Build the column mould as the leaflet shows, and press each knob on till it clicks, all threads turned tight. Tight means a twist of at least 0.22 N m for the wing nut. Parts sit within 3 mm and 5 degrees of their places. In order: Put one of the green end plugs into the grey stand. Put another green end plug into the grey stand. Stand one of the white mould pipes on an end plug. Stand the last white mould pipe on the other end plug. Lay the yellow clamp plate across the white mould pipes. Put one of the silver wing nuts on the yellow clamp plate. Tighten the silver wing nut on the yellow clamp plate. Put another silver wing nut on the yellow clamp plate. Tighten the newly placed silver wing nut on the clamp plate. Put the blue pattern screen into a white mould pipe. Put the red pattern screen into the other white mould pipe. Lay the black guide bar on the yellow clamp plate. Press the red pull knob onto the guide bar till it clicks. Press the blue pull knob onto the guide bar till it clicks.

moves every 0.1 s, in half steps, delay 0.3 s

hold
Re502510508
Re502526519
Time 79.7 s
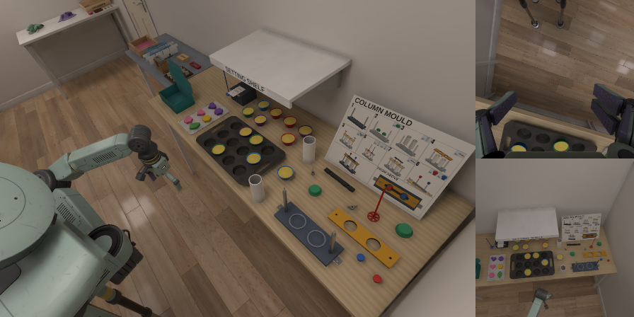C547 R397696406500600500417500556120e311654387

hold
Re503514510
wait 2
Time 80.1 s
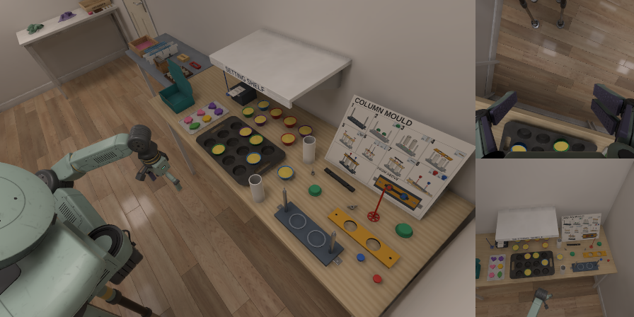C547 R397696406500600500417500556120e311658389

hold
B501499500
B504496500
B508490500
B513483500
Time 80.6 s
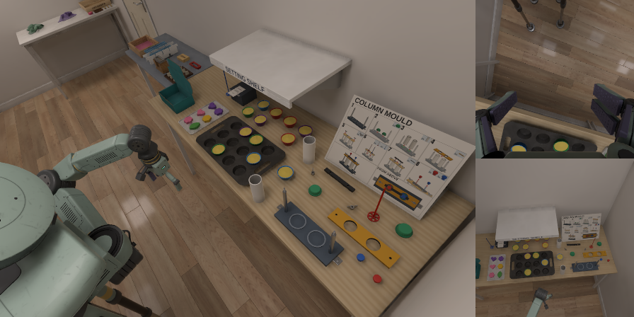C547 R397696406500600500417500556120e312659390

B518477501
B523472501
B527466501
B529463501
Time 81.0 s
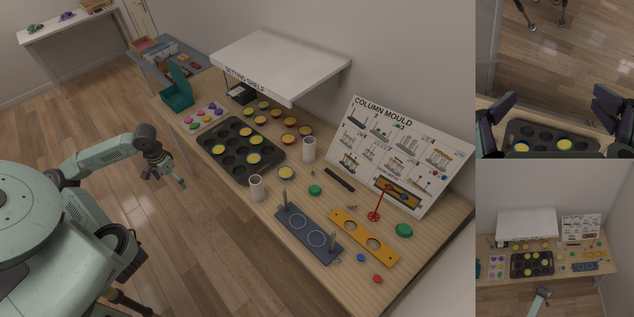C547 R405696407500600500417500556120e319659390

B532460501
B534458501
B534457501
B535456501
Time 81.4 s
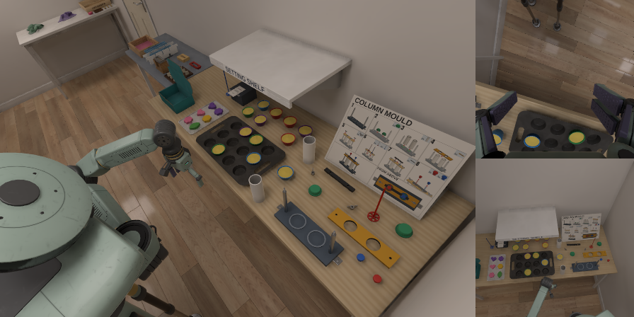C547 R424696408500600500417500556120e338659392

B534458501
B533459501
B532461501
B528465501
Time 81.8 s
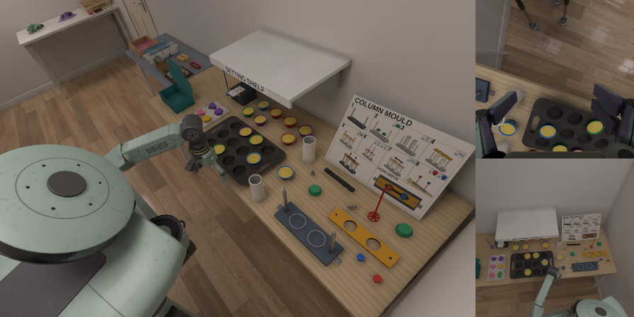C547 R446696411500600500417500555120e360658394

B525469501
B520474500
B516480500
B511486500
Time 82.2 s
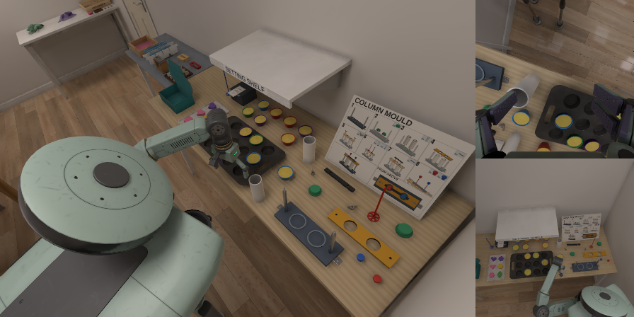C547 R465696413500600500417500555120e379658395

B507492501
hold
hold
hold
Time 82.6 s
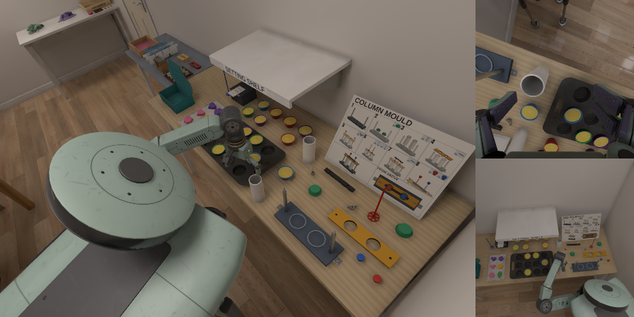C547 R473696413500600500416500555120e388658396

hold
hold
R524504500498496501460
R553506499499490503460
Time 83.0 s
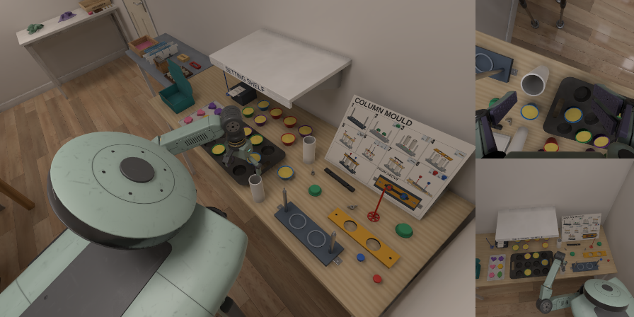C547 R473696414500600500416500555120e388658396

R581510499497484504460
R597512498495480504460
R605516496495478503460e600488561
R608518495496478502460e605504563
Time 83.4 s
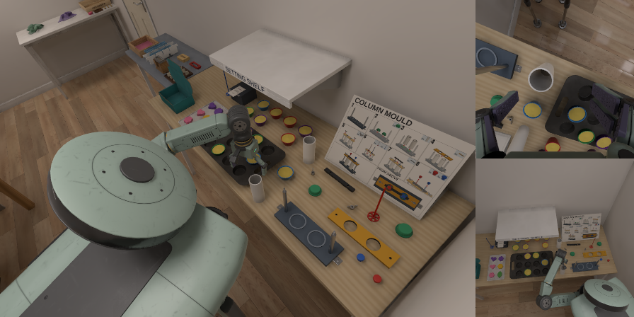C547 R483698414498600499413499549110e396654402

R607522493496478502500e604526564
R607526491496478500500e605522552
R607530491496478500500
R603530493495478498500
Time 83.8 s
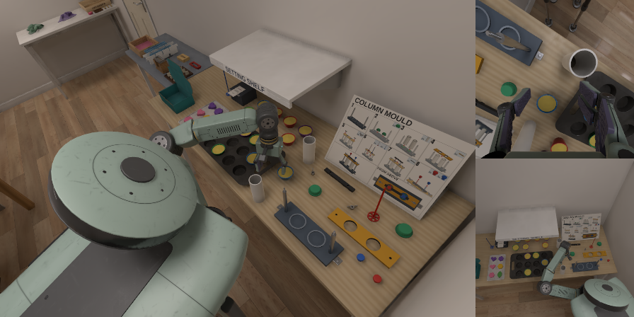C547 R504701413496600495406498535074e417653414

R605530492495478498500
R603534493493476499500
R590542493495480498500
R574550493495484498500
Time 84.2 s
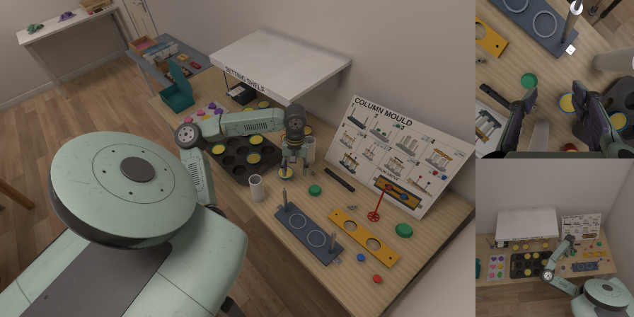C547 R526707411497599490402499520062e438655421

R544554495496490497500
R520550495
R503530496
hold
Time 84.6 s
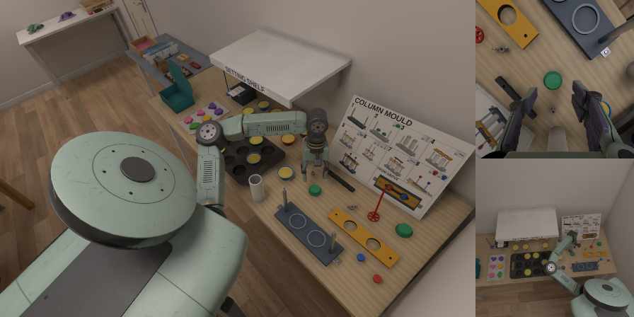C547 R541717410498599486400499509062e452660423

R500500500
hold
R500502500
R494516501
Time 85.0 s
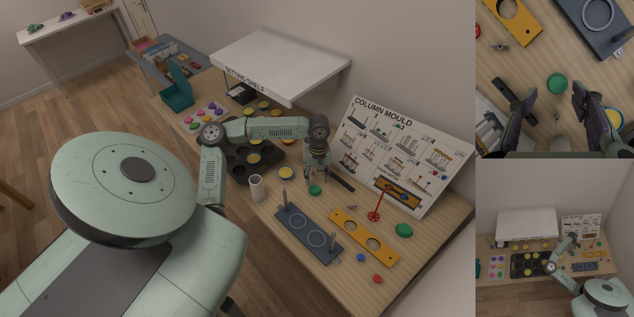C547 R542721410499599486400500508062e452662424

R489530501
R491540500501498502500
R496540495
R500534496
R498528496
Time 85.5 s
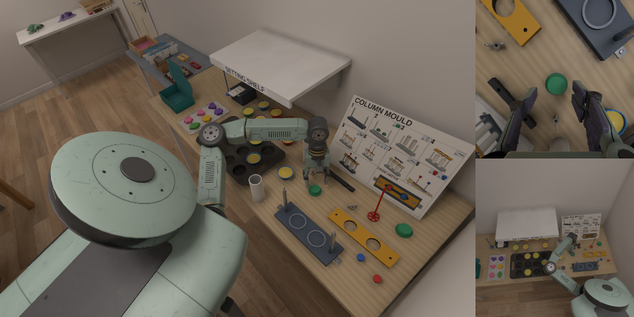C547 R540725410499599486400500508062e451664425

R499518498
hold
hold
hold
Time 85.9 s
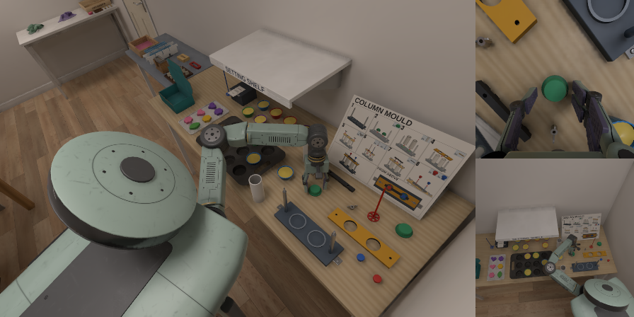C547 R540732409498599486400499508062e451667425

R500500500499500498460
R500500500500500500460
R500500500500500500460
R500500500500500500460
R500500500500500500460
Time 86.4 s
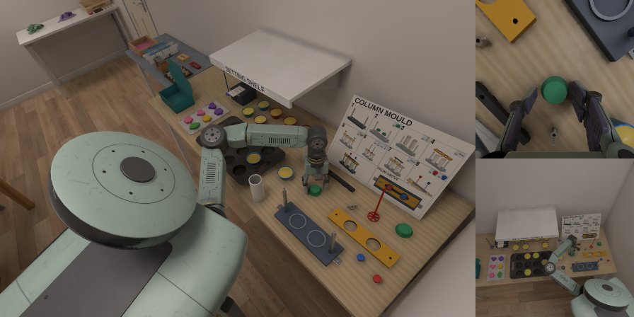C547 R540732409499599486400500508059e451667425

R500500500500500500460
R500500500500500500490
R500500500500500500490
R500486500500500500490
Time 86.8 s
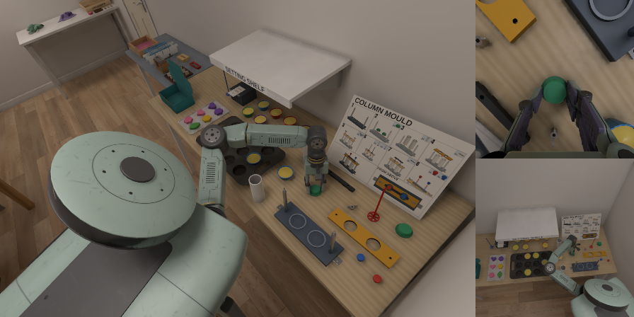C547 R540732409499599486400500508042e451667425

R500462500
R498442492e497464488
R495434476e497466488
R491442449e499494498
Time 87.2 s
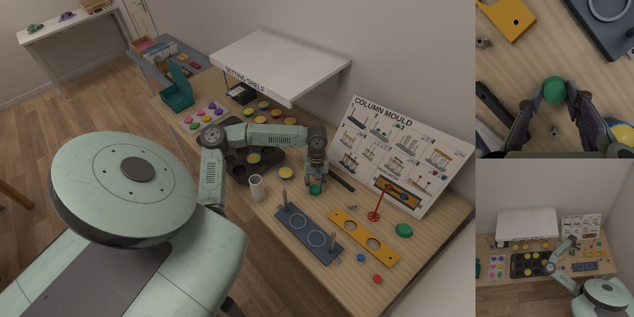C547 R540729409499599486400500508042e451665425

R486456425e501502502
R482470407e503488496
R480476394e508484494
R480484392e520504499
